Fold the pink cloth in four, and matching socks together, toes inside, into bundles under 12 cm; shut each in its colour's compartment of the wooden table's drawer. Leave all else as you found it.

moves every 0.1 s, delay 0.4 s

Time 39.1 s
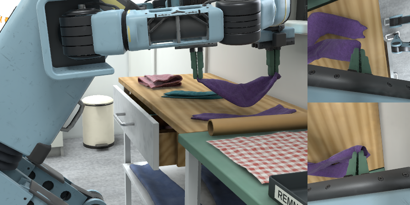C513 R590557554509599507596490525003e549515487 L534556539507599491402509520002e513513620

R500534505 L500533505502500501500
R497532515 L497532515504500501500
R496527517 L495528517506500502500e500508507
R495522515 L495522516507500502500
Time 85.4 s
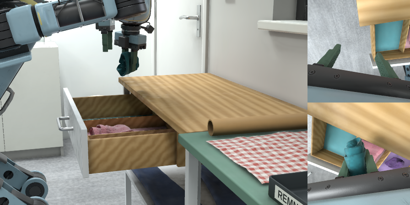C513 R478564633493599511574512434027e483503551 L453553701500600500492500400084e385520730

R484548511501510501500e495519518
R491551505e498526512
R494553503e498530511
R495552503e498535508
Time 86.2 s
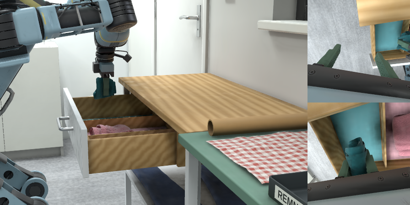C513 R456592651496599516527517405027e476514571 L453553701500600500492500400084e385520730

R499519504e496518502
R499516504501500500523e497521500
R500509502e498514500
R501501500500500500540
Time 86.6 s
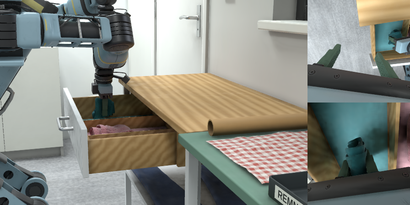C513 R454611652495599516527517405027e474528574 L453553701500600500492500400084e385520730

hold
R500498500
hold
hold
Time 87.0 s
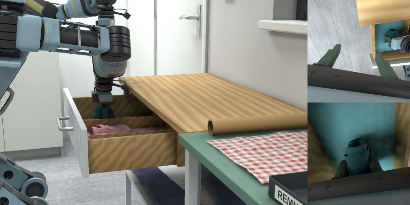C513 R454618653495598517527518405045e473536574 L453553701500600500492500400084e385520730

hold
hold
hold
R500499499
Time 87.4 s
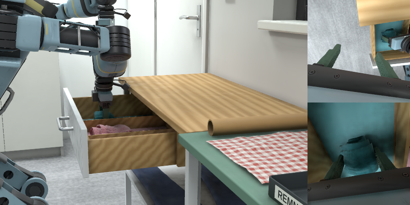C513 R454617653495598517527517405071e473535574 L453553701500600500492500400084e385520730

R501490498
R501479496
R500470495
R500466493
R498461492e507473493
R494457491
R492455489499500500500
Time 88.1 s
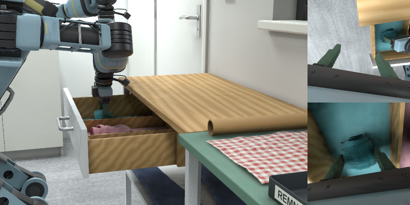C513 R454611652495598517527518405071e474533573 L453553701500600500492500400084e385520730

R490455486
R486461477497500499500e503472490
R483471468494500498500e502473490
R480483461491500498500e500478491
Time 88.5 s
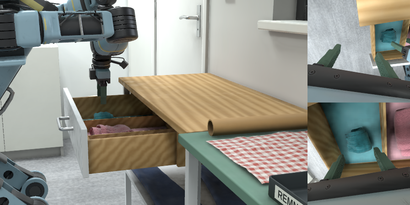C513 R452593648495598517527518405071e478521569 L453553701500600500492500400084e385520730

R480493458490500498500e501483491
R483497464492500498500
R488499474494500499500
R494499487
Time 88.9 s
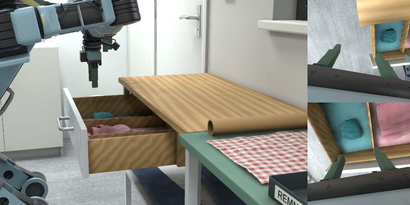C513 R446577637498599511527511404071e479509564 L452554701500600500492500400084e385520730

R498500496
R500501499499500500500
R500501500
R501501500500500501485
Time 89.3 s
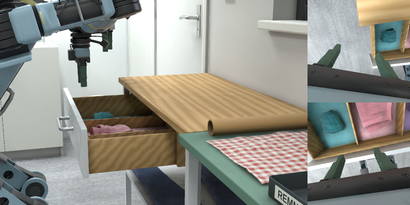C513 R439575623500600501527501404071e480504560 L452553701500600500492500400084e385520730

R507506494499500503500
R514512488498500507466
R522518482497500510500
R527522477496500512466
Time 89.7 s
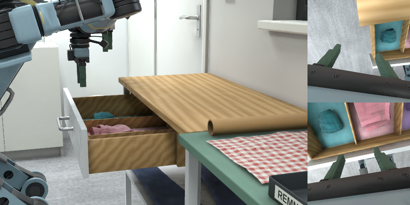C513 R439576623500600500527500404070e480503560 L453553701500600500492500400084e385520730

R528526476496500513500
R525531479497500512484e509527471
R518538485498500508500e504527484
R510543492499500505500e501527494
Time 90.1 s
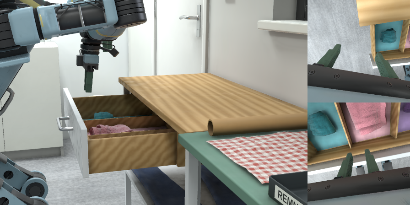C513 R446582616488599496527500404023e484510553 L453553701500600500492500400084e385520730

R504541497
R501535500
R500525500
R500519500
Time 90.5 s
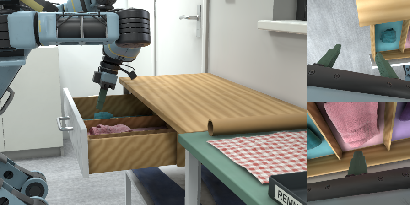C513 R456597608473596492527500404000e488522541 L453553701500600500492500400084e385520730

R500515500
R500514500
R500510501
R500503500
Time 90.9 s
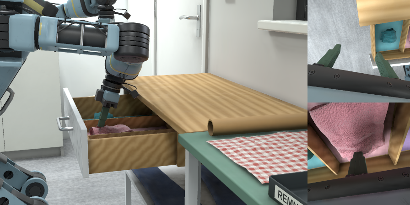C513 R456611608472596492527500404000e487532542 L453553701500600500492500400084e385520730

R500491500
R500478500
R498465499500500499500e503476497
R496456498500500497500e503468497
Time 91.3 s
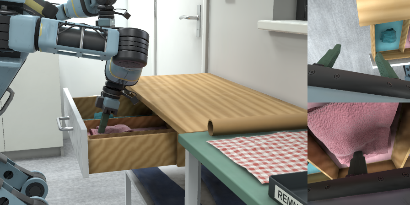C513 R456616608472596492527500404000e487535542 L453553701500600500492500400084e385520730

R491454496501500495500e502466496
R485457495502500492500
R481459493503500490500
R480462493503500489500
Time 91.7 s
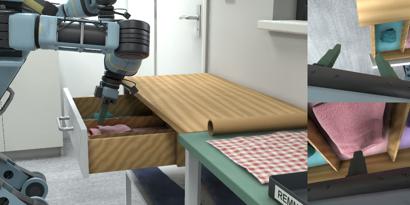C513 R456604608473596493527500404000e488530541 L453553701500600500492500400084e385520730

R483469494502500490500
R488479496502500493500
R494489498
hold
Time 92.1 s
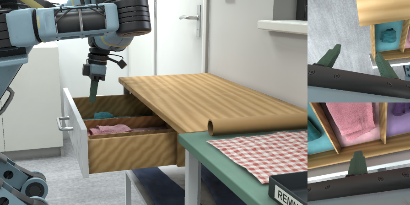C513 R449585605486599496527500404000e488515540 L453553701500600500492500400084e385520730

hold
hold
R488500496500500499500e498495505
R475502492500500498500e496493512
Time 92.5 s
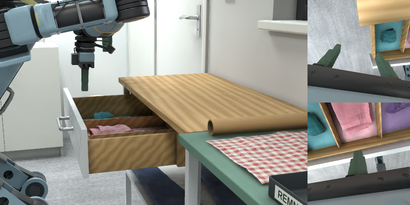C513 R444577604495600499527500404000e486505541 L452553701500600500492500400084e385520730

R465506489501500497500e495494518
R462513487501500497500
R470526490500500498500
R482537494500500499500
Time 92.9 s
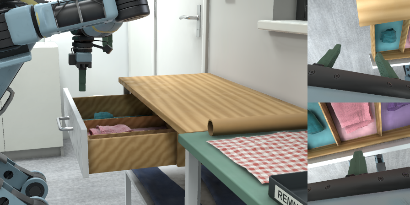C513 R441577603496600499527500404000e486505542 L453554701500600500492500400084e385520730

R492540498
R499536500
R505523501
R512511503501500499500e501501497
